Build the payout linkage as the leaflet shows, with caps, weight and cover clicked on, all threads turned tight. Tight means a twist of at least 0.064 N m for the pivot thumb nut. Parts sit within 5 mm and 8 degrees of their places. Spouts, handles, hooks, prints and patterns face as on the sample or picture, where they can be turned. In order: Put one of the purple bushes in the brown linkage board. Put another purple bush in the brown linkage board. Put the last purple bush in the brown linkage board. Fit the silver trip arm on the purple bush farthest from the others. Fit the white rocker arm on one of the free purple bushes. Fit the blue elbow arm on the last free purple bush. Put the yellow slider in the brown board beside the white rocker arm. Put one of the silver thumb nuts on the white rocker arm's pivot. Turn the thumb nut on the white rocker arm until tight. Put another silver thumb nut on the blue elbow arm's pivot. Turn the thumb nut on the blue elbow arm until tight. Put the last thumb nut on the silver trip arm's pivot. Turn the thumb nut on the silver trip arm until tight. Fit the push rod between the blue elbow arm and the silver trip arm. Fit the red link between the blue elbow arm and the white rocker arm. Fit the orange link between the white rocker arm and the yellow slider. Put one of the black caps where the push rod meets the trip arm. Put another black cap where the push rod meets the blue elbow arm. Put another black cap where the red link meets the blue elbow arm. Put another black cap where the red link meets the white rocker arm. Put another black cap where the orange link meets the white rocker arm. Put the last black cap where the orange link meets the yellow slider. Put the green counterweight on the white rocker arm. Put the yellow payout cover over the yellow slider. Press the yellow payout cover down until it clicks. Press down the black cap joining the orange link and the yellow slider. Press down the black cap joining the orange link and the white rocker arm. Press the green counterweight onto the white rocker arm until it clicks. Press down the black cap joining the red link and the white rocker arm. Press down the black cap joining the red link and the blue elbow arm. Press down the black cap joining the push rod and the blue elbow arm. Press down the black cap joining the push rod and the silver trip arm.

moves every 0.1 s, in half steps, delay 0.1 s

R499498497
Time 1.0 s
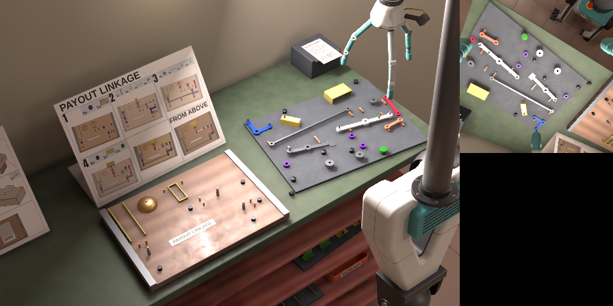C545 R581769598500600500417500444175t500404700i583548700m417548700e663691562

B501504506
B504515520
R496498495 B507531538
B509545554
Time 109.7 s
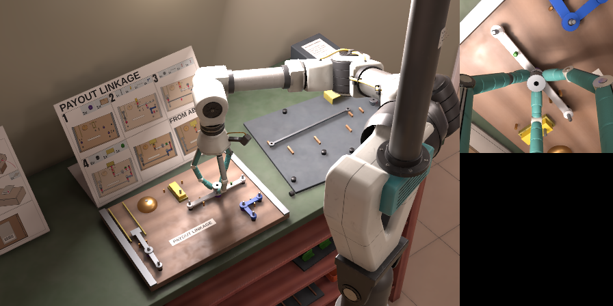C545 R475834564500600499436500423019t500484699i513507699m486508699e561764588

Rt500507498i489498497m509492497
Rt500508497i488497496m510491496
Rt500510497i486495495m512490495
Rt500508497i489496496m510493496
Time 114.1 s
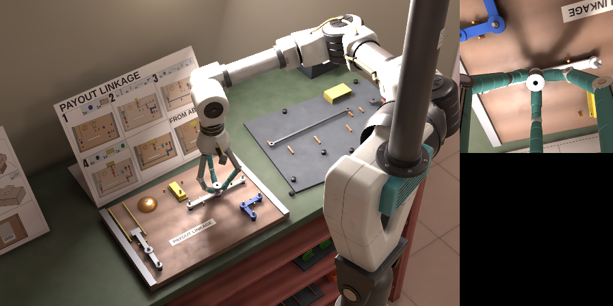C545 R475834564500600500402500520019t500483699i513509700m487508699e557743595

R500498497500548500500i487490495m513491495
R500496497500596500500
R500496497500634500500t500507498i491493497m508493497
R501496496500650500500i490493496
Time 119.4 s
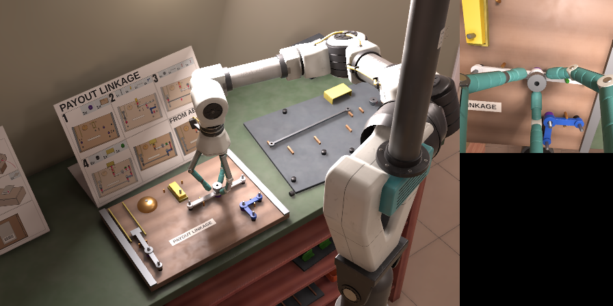C545 R475835564500600500597500526029t500479699i518511700m482510700e559753592

R500498497500344500500
R500498497499344501500
R501498499500344500500
R501498499500344500500
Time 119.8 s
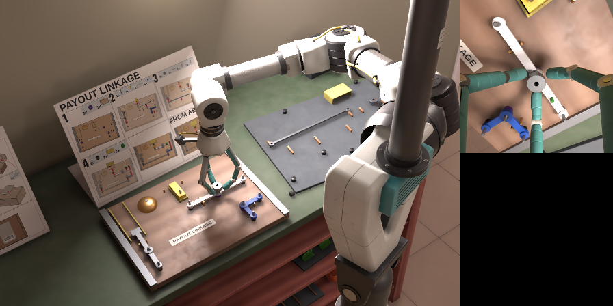C545 R475834565500600500542500591029t500479699i518511700m482510700e558749593

R501498496500344500500
R500496497500344500500
R500498497500344500500
R500498497500344500500
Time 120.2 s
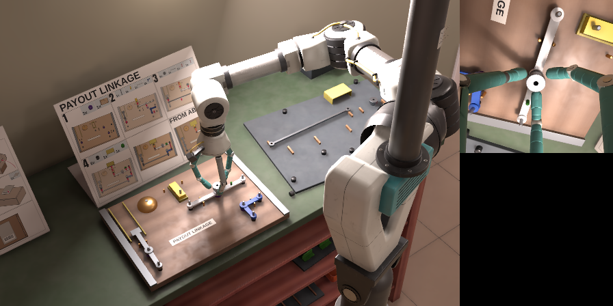C545 R475835565500600500456500590029t500479699i518511700m482510700e558746594

R500498497500344500500
R500496497500370500500t500504501i495497500m504497500
R500498497500418500500
Rt500505500i495497500m504497500
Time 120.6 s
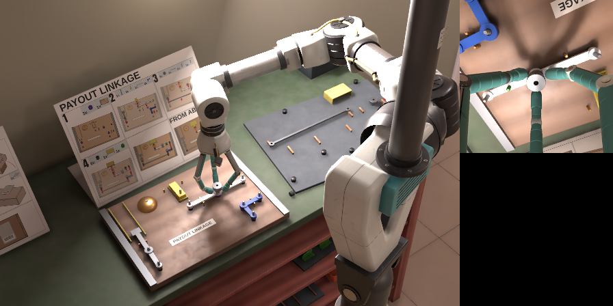C545 R475835565500600500404500529024t500481700i515509700m484509700e557744594

Rt500502499i499499499m501500499
Rt500506498i494496498m507497498
Rt500510497i489493496m512494496
Rt500512496i485491494m515492495
Rt500512496
R501496496500526500500m514493495
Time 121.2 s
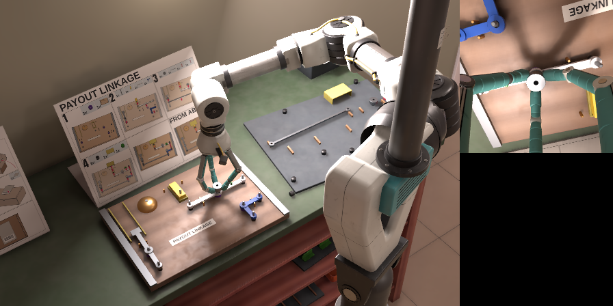C545 R475835565500600500402500520019t500484699i513508700m486507699e557744595

R501496496500572500500e500500500
R500496497500618500500
R500496497500644500500
R498498496500652500500
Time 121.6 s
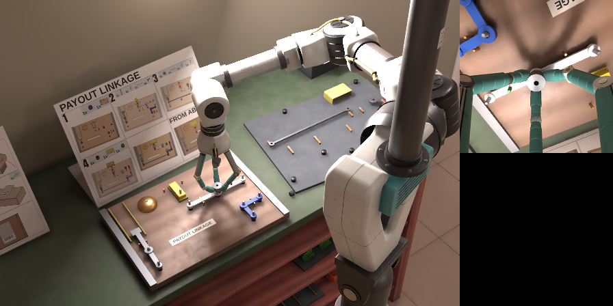C545 R475835565500600500413500549019t500484699i513509699m486507699e557744595

R498498496500656500500
R498498496500656500500
R498496496500656500500
R498496496500656500500
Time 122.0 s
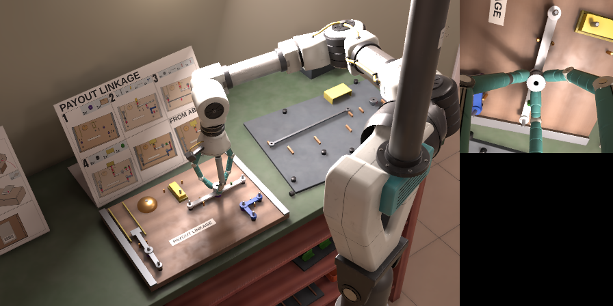C545 R475835565500600500482500598019t500484699i513509699m486507699e558746594

R500498497500656500500i487490495m515494495
R500498497500656500500
R500498497500656500500
R500498497501656499500
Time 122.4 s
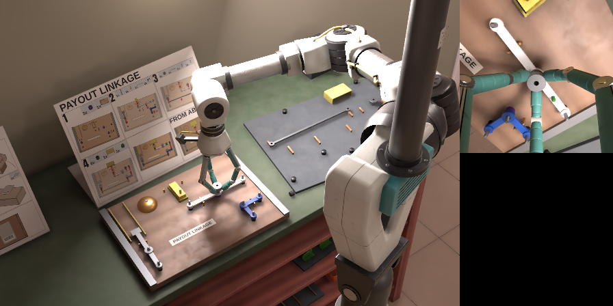C545 R475835564500600500564500577019t500484699i513509700m486508699e558750593

R499498499501656499500
R499498499501656499500
R500498497500656500500
R500498497500656500500t500510497m514492494
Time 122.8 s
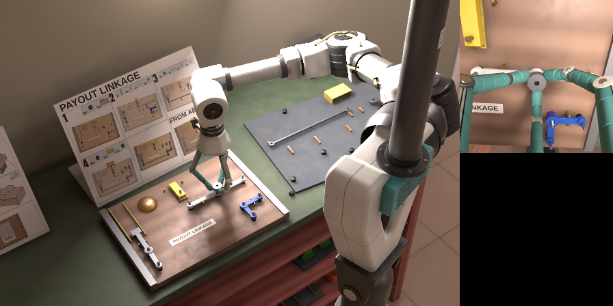C545 R475835564500600500600500499019t500485699i513509700m486509699e559753592

R500498497500656500500
R500498497501656499500
R500498497501656499500i485492494
R501498499501656499500e505518494
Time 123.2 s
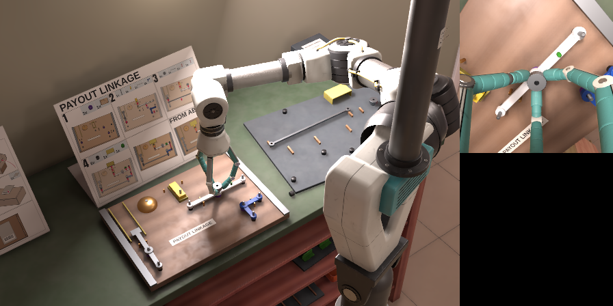C545 R475835564500600500563500422019t500484699i514508700m487508699e560757591

R501498499500656500500
R501498499500656500500
R501498496500656500500
R500496497501630499500
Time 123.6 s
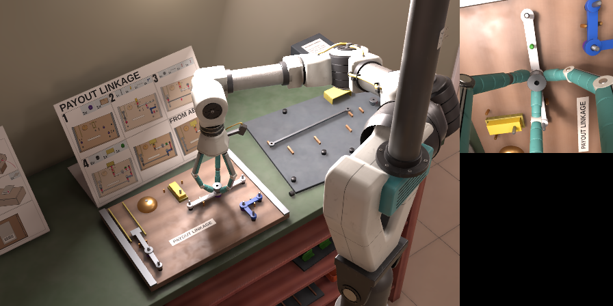C545 R475835565500600499479499402019t500484699i514509700m487508699e560761590

R500498497501582499500
R500496497500538500500
hold
hold
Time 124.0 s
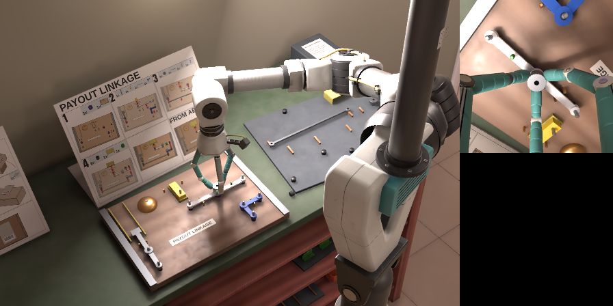C545 R475835565500600500430500429019t500484699i514509699m487508699e561764588

hold
Rt500507498i488493496m511495497
Rt500502499i496498499m504498499
Rt500499500i501500500m499500500
Rt500499500i501501500m499500500
R501498496t500499500i501501500m499501500
Rt500498500i502501500m498501500
Rt500498500
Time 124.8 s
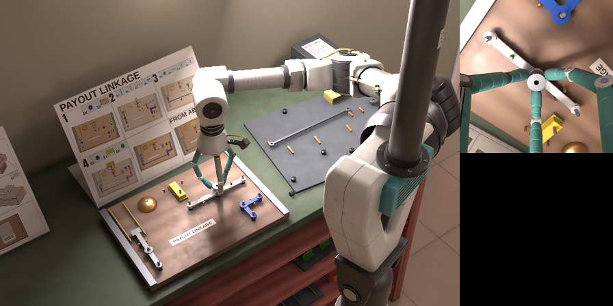C545 R475835565500600499429499430023t500482699i515510700m485509699e561764588

hold
R500498497501492499500i501501500m499501500
R500498497501452499500t500499500
R500498497500404500500
